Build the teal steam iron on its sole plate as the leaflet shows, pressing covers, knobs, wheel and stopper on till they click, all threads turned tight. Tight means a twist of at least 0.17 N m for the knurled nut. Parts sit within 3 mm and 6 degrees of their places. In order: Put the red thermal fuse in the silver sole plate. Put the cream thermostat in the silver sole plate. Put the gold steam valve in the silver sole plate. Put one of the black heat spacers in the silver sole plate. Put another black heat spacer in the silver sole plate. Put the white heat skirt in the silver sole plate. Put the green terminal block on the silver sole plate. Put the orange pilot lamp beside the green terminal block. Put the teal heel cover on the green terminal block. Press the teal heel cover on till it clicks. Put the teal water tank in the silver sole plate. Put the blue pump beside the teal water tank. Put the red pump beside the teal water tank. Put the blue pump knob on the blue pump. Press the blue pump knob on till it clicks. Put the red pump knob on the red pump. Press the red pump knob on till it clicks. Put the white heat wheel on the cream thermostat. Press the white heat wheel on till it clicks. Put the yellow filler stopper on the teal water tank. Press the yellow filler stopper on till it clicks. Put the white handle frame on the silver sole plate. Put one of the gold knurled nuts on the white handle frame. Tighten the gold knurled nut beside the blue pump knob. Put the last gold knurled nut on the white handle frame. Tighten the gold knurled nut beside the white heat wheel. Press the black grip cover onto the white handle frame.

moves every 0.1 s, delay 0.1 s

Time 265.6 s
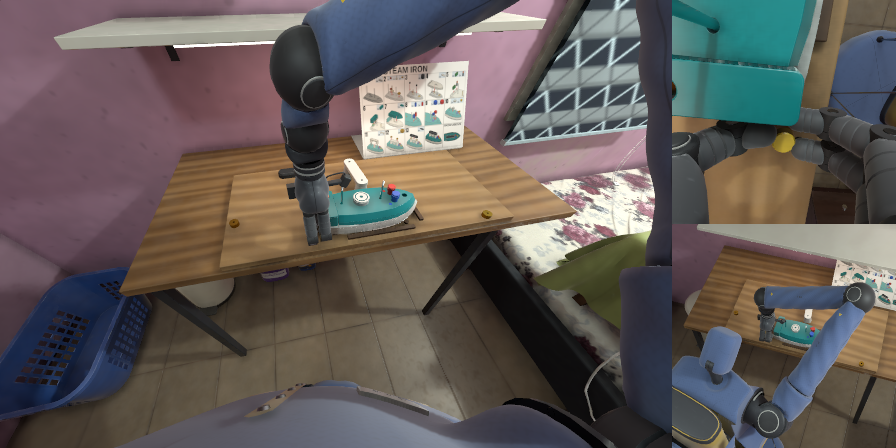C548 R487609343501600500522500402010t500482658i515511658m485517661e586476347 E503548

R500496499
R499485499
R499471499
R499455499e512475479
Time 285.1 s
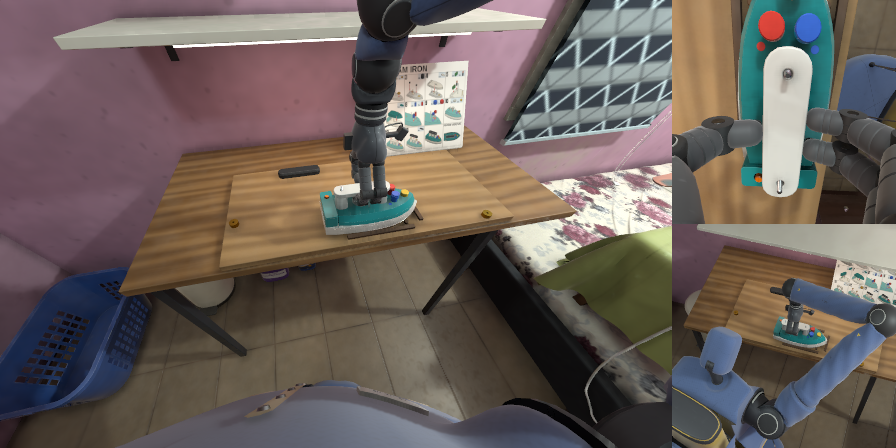C548 R516591359501600500519500402036t500470658i515529660m485529660e614466328 E503548

Rt500496500
hold
Rt500499500
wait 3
R496486499500499500500
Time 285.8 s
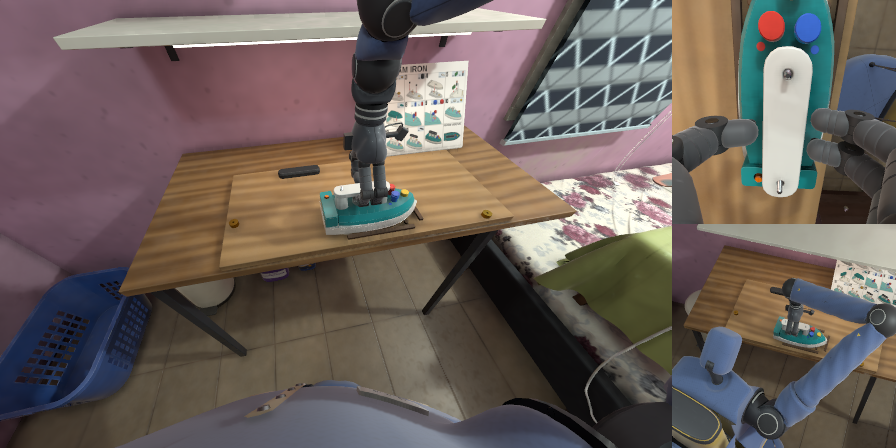C548 R516591359501600500519500402044t500466659i515532660m485532660e614466328 E503548

R490474499500498500500t500506500i500496500m500496500e494487492
R472474497500494500500t500507500i500495500m500495500e478483498
R454483496500489500500m500495500e461487509
R442495497500486499500t500503500i500495500m500495500e450493517
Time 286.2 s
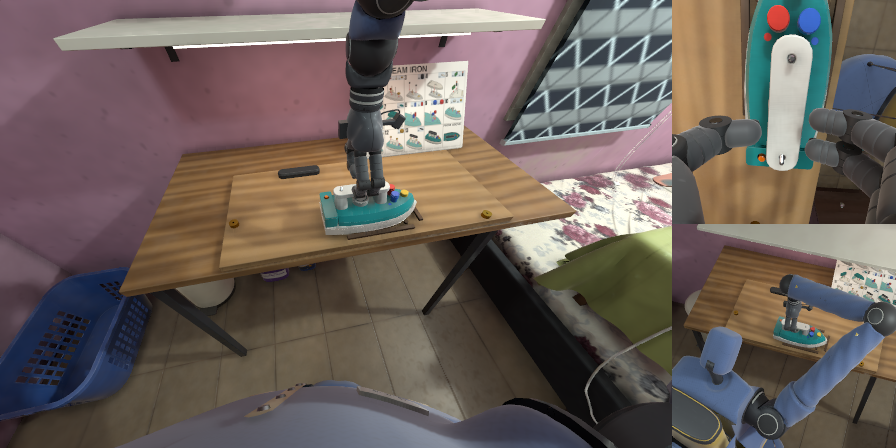C548 R508583359500600500525500403035t500471659i515529660m485529660e605460328 E503548

R438504496500485500500t500502500m500496500e446499521
R436508495500485501500t500499500i500501500m500500501e444502521
R437508495500485501500t500503498i500497499m500496499e444502518
R437508495500485501500t500501500i500498500m500499500e443504515
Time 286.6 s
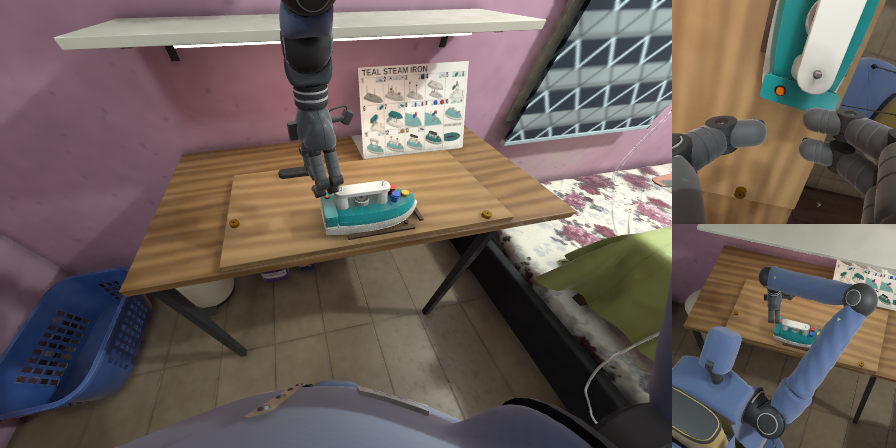C548 R483584358501600499545499411031t500473659i515526660m485526660e580459335 E503548

R436508495501485501500t500504498i500496499m500496498
R437508496501485501500t500500501i500500501m500501500
R437508496500485501500e442507507
R438509495500485501500i500501501m500501501e442507504
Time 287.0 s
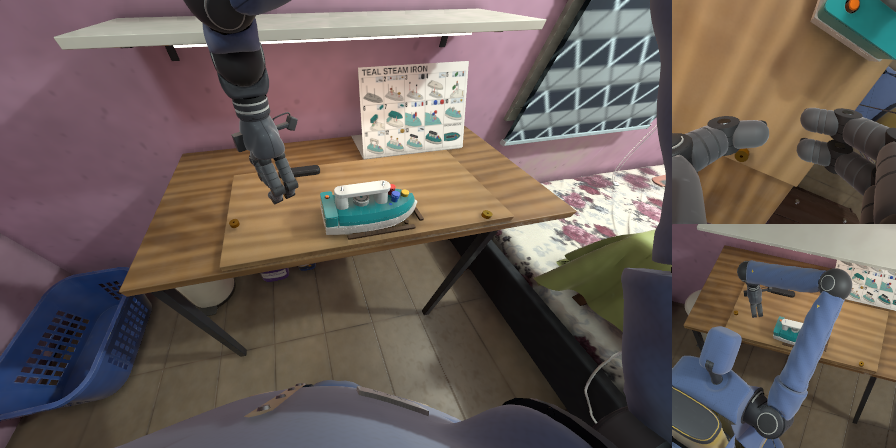C548 R460588357502600500562499421025t500475657i515523659m485523659e561460339 E503548

R440511495501486501500e444509503
R451520496501489501500e453515506
R464530498501491501500e463520509
R480530499e478519510
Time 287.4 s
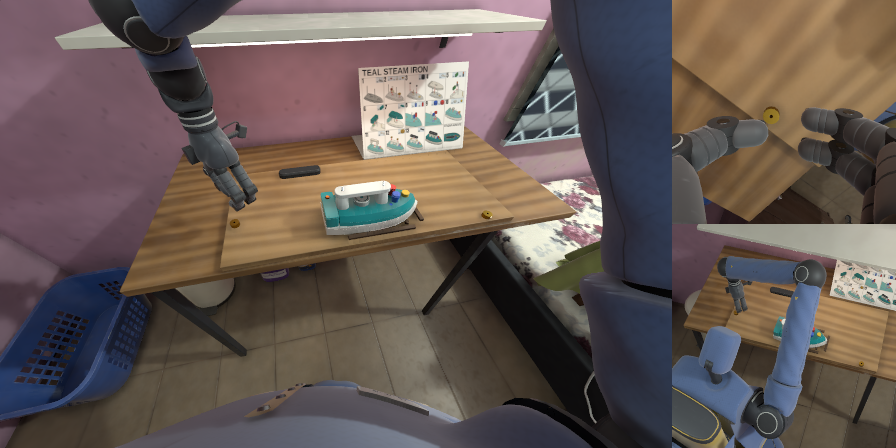C548 R434596355502600500577498436027t500474659i515524660m485524660e533466341 E503548

R492522500500498501500
R499510500
hold
hold
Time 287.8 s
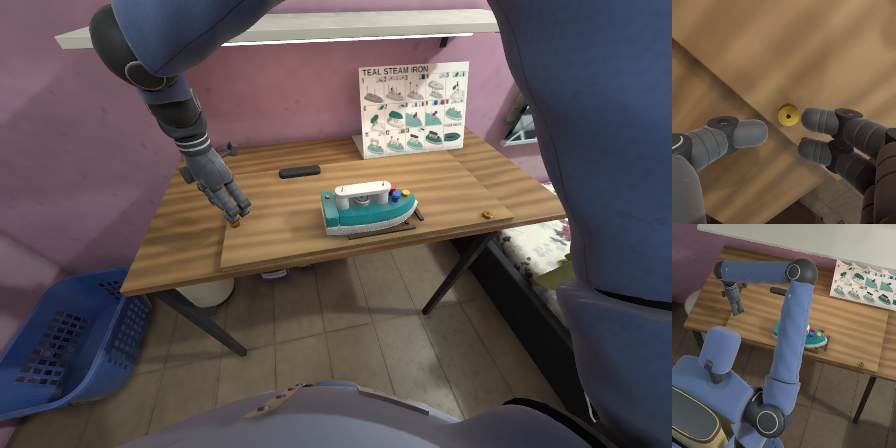C548 R431604355502600499579498439027t500474659i515524660m485524660e530469343 E503548

hold
R500500499
hold
R501500499
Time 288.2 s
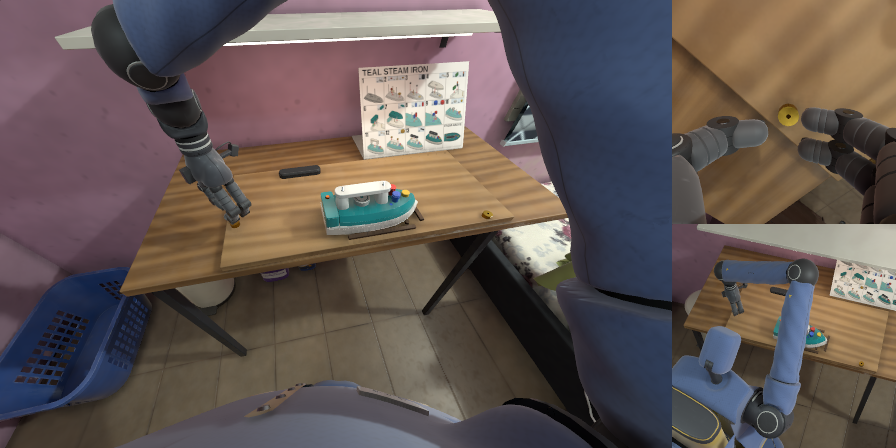C548 R431604355501600500579499439027t500474659i515524660m485524660e530469343 E503548

hold
hold
hold
R499507498
